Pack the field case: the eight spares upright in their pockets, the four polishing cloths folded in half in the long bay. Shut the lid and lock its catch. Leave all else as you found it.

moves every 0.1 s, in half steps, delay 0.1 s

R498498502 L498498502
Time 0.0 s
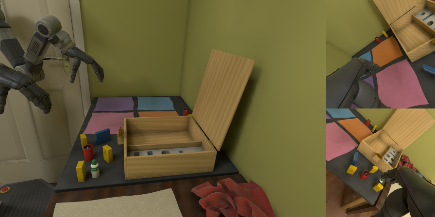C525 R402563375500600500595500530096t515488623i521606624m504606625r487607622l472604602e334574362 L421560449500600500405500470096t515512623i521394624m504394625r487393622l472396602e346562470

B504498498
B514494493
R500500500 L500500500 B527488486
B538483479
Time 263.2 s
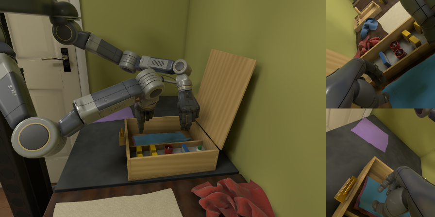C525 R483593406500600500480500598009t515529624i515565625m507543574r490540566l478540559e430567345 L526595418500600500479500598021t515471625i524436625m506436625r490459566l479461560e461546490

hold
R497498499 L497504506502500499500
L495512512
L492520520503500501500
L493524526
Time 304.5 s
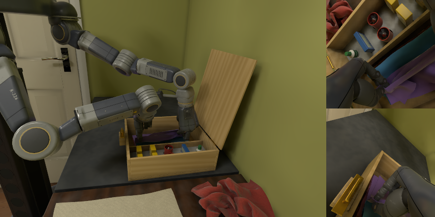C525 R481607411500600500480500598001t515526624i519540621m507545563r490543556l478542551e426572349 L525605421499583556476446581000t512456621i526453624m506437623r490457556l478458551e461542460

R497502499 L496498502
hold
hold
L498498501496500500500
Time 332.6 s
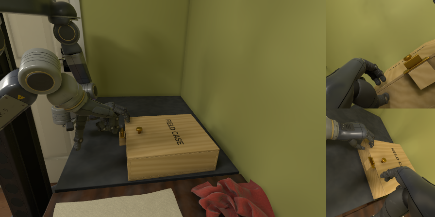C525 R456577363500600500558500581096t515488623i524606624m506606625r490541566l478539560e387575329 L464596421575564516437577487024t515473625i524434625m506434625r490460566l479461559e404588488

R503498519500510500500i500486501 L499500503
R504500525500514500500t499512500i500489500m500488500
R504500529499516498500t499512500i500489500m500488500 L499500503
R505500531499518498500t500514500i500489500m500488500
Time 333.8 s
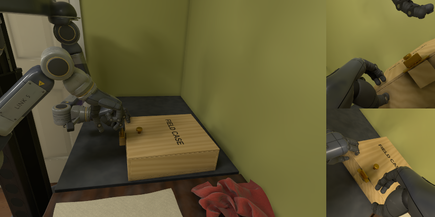C525 R460578380500600500583500555025t515526625i524566626m506566626r490541566l478539560e392579336 L465597421575564516437577487024t515473625i524434625m506434625r490460566l479461559e404588488

R505500531500516500500t500502500i500499500m500499500r500499500l501500500 L500500500
R505500531499518498500t501506498i500497499m500496499r500500499l501500499
R507500530501518497500t500498500i500502500m500501500r500500501l500500501 L499500503
R509502529502518499500
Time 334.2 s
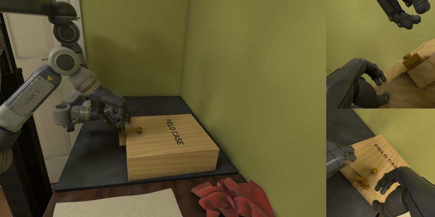C525 R462578386500600500590500544017t516531624i524563625m506564625r490540565l479539559e397580338 L465597421575564516437577487024t515473625i524434625m506434625r490460566l479461559e404588488

R509506529500518500500m500502501e523496506 L498500501
R509508531498518501500 L498502501
R509508531500518500500
R509508529499516498500
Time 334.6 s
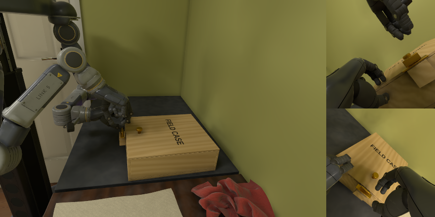C525 R465579393500600500595500531022t515528624i524565625m506566625r490541566l478539560e402580340 L465597421575564516437577487024t515473625i524434625m506434625r490460566l479461559e404588488

R508514525499514498500
R507522521500512500500
R503526514500508500500 L500502500
R501526506
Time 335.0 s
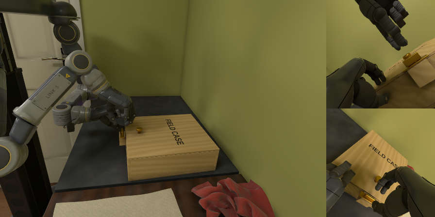C525 R467583398500600500598500521022t515528624i524565625m506565625r490541566l478539560e404580344 L465597421575564516437577487024t515473625i524434625m506433625r490460566l479461559e404588488

R498518501
R498508501
hold
hold
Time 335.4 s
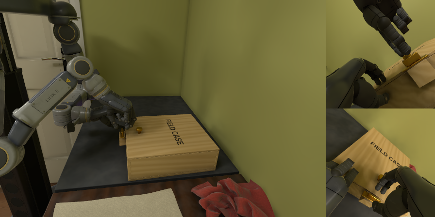C525 R467587398500600499598500520022t515528624i524565625m506565625r490541566l478539560e401582345 L465598421575564516437577487025t515473625i524434625m506433625r490460566l479461559e404588488

hold
R498504501
R498510501 Lm500502500
R500514500 L499502503
R500518500
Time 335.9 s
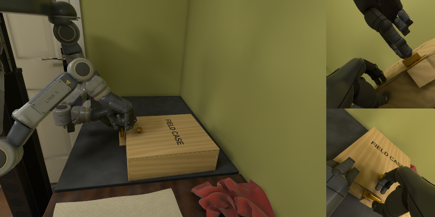C525 R467588398500600499598500520022t515528624i524565625m506565625r490541566l478539560e400583346 L465598421575564516437577487025t515473625i524434625m506433625r490460566l479461559e404588488

R498516501
R498512501 L500504500
Li499501501
Lm500503500
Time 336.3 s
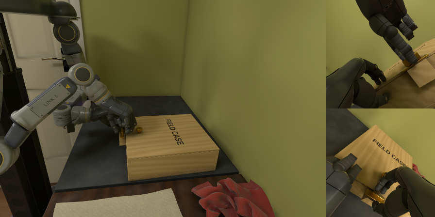C525 R467592398500600499598500520022t515528624i524565625m506565625r490541566l478539560e396584347 L465598421575564516438577487025t515473625i524433625m506433626r490460566l479461559e404588488

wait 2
Rt500504500i500497500m500496500 Li500501499m500503499
Rm500495500 Lm500504499
Rt500504500i500496500m500495500
Rt500504500i500496500m500495500 Li501501499m500504499
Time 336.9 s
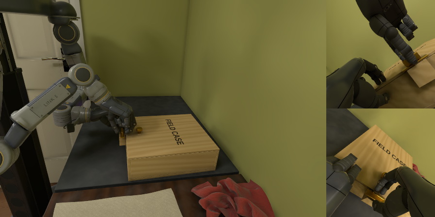C525 R467592398500600499598500520017t515531624i524563625m506563625r490541566l478539560e396584348 L465598421575564516438577487025t515473625i523433626m506433626r490460566l479461559e404588488

Ri500496500m500495500
Rt500503500i500496500m500495500
Rt500503500i500496500m500495500 Li500501500
Rt499503500i500496500m500495500
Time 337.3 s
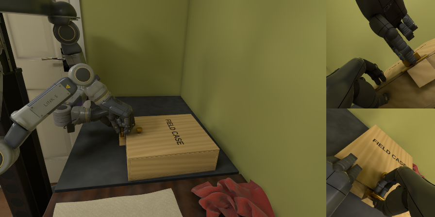C525 R467592398500600499598500520008t516535624i524559625m506557626r490541566l478539560e396584348 L465598421575564516438577487025t515473625i524434625m506433625r490460566l479461559e404588488

Rt499504500i500496500m500499499 Lm500505499
Rt500504500i500496500m500500499
Rt500499500i500495500
Rt501509497i499496498m500493497r500500499l501500499
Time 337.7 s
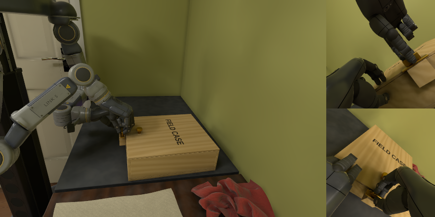C525 R467591398500600499598500520002t515537624i524555626m506555626r490541566l478539560e396584347 L465598421575564516438577487025t515473625i524434625m506433625r490460566l479461559e404588488

Rt502519493i497491496m499488495r500500497l501500497 Li499501500
Rt503527487i496487493m499485492
Rt503526488m499486493r500500497l501500497
Rm498485493r500500497l501500497
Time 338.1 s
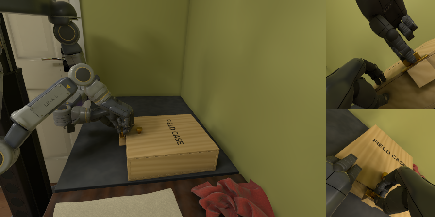C525 R467592398500600499598500520000t515539624i523554625m507554625r490540564l479539558e396584348 L465598421576564516438577487025t515473625i523434625m506433626r490460566l479461559e404588488

Lm500506498
Rr500500497l500500498
Rt503526488i498488495r500500497l500500498
L498504501i500501500
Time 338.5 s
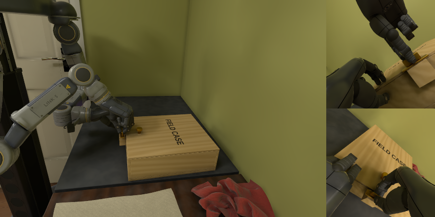C525 R467592398500600499598500520000t515539624i523553625m509553625r490540561l479539555e396584348 L465598421575564516438577487024t515473625i523434625m506433625r490460566l479461559e404588488

R498500501500496500500m496485492r500501497l500501498e500498491
R498500501500490500500 Lm499506498
R497500499500484500500
R497500499500480500500m500486493r499501499l500501499 Li501501500
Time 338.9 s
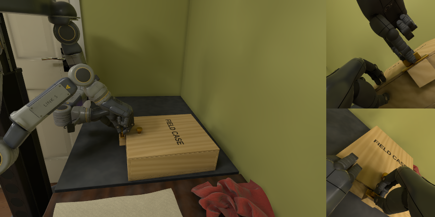C525 R467592398500600499597500524000t515539624i523554625m505553626r490541557l479540552e396584346 L465598421576564516438577487024t515473625i523434625m507433625r490460566l479461559e404588488

R497500499501478502500
R497500499501478502500
R498500501500478500500i497486494m501488493r500501499l500501499 Lm500507498
R498500501500478500500
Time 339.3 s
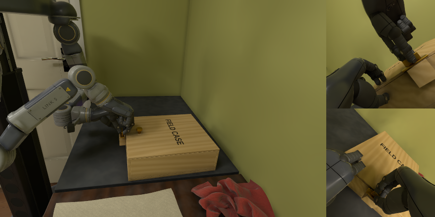C525 R467592398500600500592500539000t516539624i524555625m504552625r490542557l478541552e395583344 L465598421576564516438577487024t515473625i524434626m506433625r490460566l479461559e404588488

R496500502500478500500 Li499501500
R496500502500478500500
R496500502500482500500t499526488i497484493m498490494r500501500
R496500502500486500500
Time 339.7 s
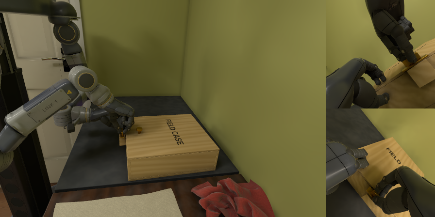C525 R467592398500600500585500553000t518539624i523556626m507551625r490542556l478542551e396581340 L465598421576564516438577487024t515473625i524434626m506433625r490460566l479461559e404588488

hold
Rt498526488m500492495
Li500502499
hold
hold
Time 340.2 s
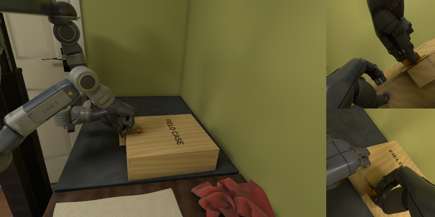C525 R467592398501600500581500558000t518539624i524556626m505550624r490543556l478542551e396580339 L465598421576564516438577487024t515473625i524434625m506433625r490460566l479461559e404588488

R496500502500504500500 Lm500507498
R496500502500512500500t497526488m500492496 Li500501500
R496500502500520500500e499504507 Lm500508498
R496500502500524500500
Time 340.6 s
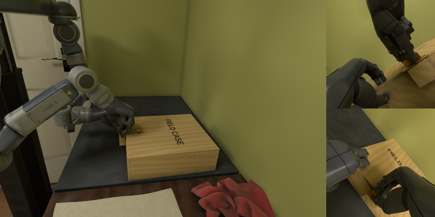C525 R467592398501600500585499553000t517539624i524556626m505551625r490543556l478542551e396581340 L465598421576564516438577487024t515473625i524434625m506433625r490460566l479461559e404588488

R496500502500526500500
R496500502498528501500t497525488
R496500502498528501500
R498500501500528500500 Li499501500
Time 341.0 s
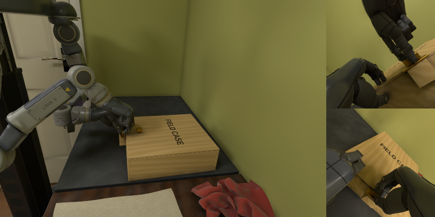C525 R467592398501600500594500535000t515540624i524554625m505553625r490543556l478542551e395583343 L465597421576563516438577487024t515473625i524434625m507433626r490460566l479461559e404588488

R498500501500528500500i496487494m500487494
R498500501500528500500
R497500499500528500500
R499500498500528500500m501485492
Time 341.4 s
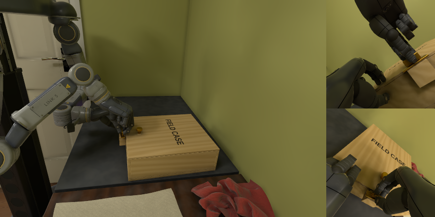C525 R467592399501600500599499515000t513540624i523553624m504555626r490543556l478542551e396584348 L465597421576563516438577487024t515473625i523434625m507433626r490460566l479461559e404588488

R499500498500528500500
R498500496501528502500 Li500500499m499508497
R498500496501530502500
R498500496500528500500t503525488m502483491 Li501500500
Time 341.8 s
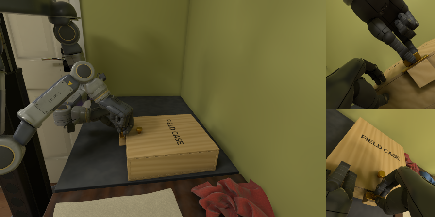C525 R467591399500600500600500494000t511539623i522551624m503556626r490543556l478542551e398585351 L465597421576563516438577487024t515473625i523434625m507433625r490460566l479461559e404588488

R496500497498522501500i499491496 L498504501
R495500496498518501500
hold
Rt507526488i498494497
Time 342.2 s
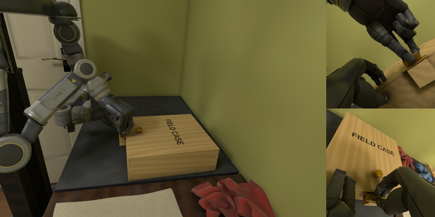C525 R467591399501600500598499480000t509539623i523549623m502557627r490543556l478542551e402585352 L465597421576564516438577487024t515473625i524434625m506434625r490460566l479461559e404588488

hold
Li499500500
Rt509531485i498491496m502477487
Rt512544472i497483491m501470481
Rt512546468i497481489m500469479
Rt512546468i496480489m497470480
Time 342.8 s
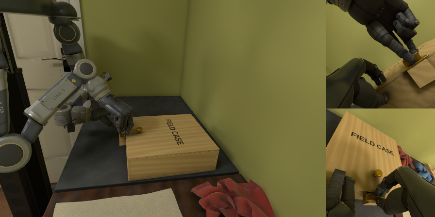C525 R467591399501600500598499480000t511540623i522550624m506556627r490543556l478542551e402585353 L465597421576564516438577487024t515473625i523434625m506434625r490460566l479461559e404588488

hold
hold
R498500496501502502500t505515495i500510501m498487492
Rt505516495i498511501m498486491
Lm499507498
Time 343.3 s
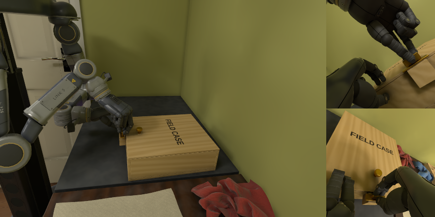C525 R467591399500600500598500479000t511540623i523552624m507557626r490543556l478542551e402585353 L465597421576564516438577487024t515473625i523434625m506434625r490460566l479461559e404588488

Ri498511499
Ri502513501 Li501500500
Ri503510501m498486492
hold
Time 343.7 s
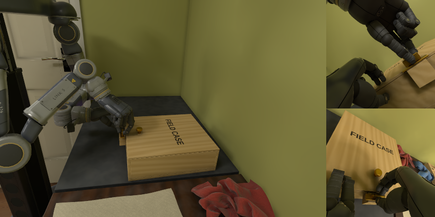C525 R467592399500600500598500479007t511540624i522568624m507558626r490543556l478542551e402585353 L465597421576564516438577487024t515473625i524433625m506434625r490460566l479461559e404588488

hold
Lm500507498
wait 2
R498500496500496500500t503508497m500492496
R498500496500488500500t501500500m500499500e493498490
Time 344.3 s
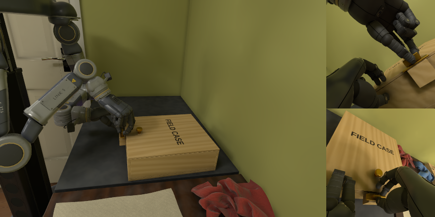C525 R467592399500600500598500479009t510540624i524571625m504559626r490543556l478542551e402585353 L465597421576564516438577487024t515473625i524433625m506434625r490460566l479461559e404588488

R499500494497482499500t500498500i500502500m500501500 Lm500507498
R499500494497476499500i500501500m500502500
R499498498500472500500i500498500
R500498500500472500500i500495500
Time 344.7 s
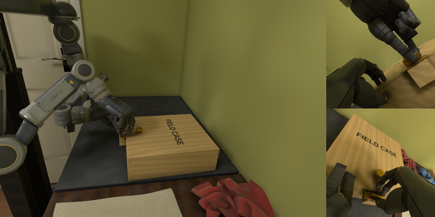C525 R467592398500600499600500492012t510538624i524572625m504560626r490543556l478542551e399585351 L465597421576564516438577487024t515473625i524433625m506434625r490460566l479461559e404588488

R500500500500472500500i500493500
R499500498500474500500i500493500
R499498498502474499500i500494500
R500498500502472499500
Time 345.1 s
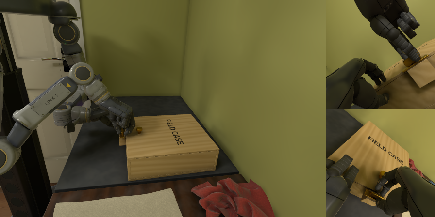C525 R467592398500600499599500513010t510538624i524565625m504561626r490543556l478542551e396585348 L465597421576564516438577487024t515473625i524433625m506434625r490460566l479461559e404588488

R500500500500472500500e500490478
R500500500500474500500
R501500497500474500500 Lm500507497
R502500499500474500500t500502500
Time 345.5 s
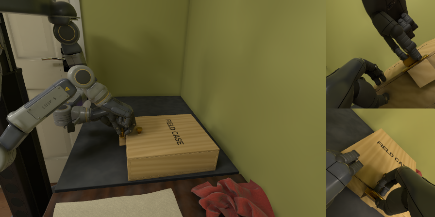C525 R467592398500600500594500534009t510537624i524561625m504561626r490543556l478542551e395583344 L465597421576564516438577487024t515473625i524433625m506434625r490460566l479461559e404588488

R502498499500478500500t500503499
R500498500500484500500
Li499500500
Rt499505499
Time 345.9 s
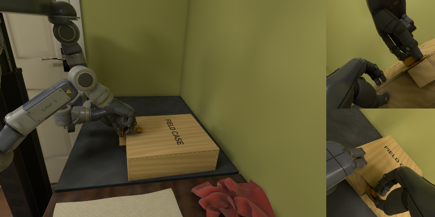C525 R467591397500600500587500549010t511536624i524561625m504561626r490543556l478542551e396581341 L465597421575564516438577487024t515473625i524433625m506434625r490460566l479461559e404588488

Rt498505498 Li499501500m500507498
Rt498506498 Li500501500
Rt500501500i497493500
Rt500504500i496480491
Rt505520493i497482492
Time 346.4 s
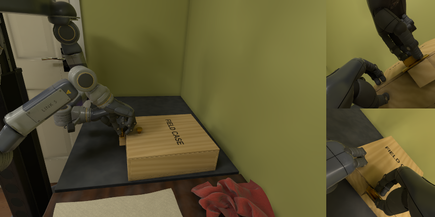C525 R467591397500600500587500550009t511536624i523558625m504561626r490543556l478542551e395581341 L465597421575564516438577487024t515473625i523434626m507434625r490460566l479461559e404588488

R500500500500500500500i498483492
Ri498480489
Rt503519493
hold
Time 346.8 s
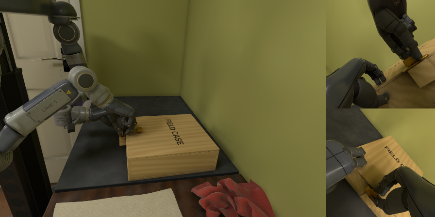C525 R468592397500600500587500549005t512537624i521554623m504561626r490543556l478542551e395581341 L465597421575564516438577487024t515473625i524434626m507434625r490460566l479461559e404588488

Lm500507499
Ri500482490
hold
Lm499507498
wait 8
Lm500506497
hold
hold
hold
hold
hold
hold
hold
Lm500507498
Li501500500
hold
hold
hold
hold
R498498501500496500500 Li499500500m500507499
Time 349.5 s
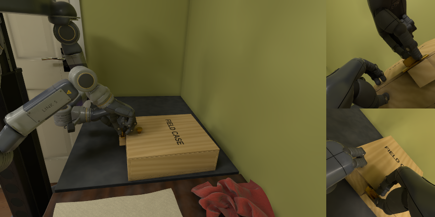C525 R468592397500600500587500549005t512537624i519553623m504561626r490543556l478542551e395581341 L465597421575564516438577487024t515473625i524434626m506434625r490460566l479461559e404588488

R498498501500490500500
R498498501500486500500
R498498501500482500500
R499498503500482500500
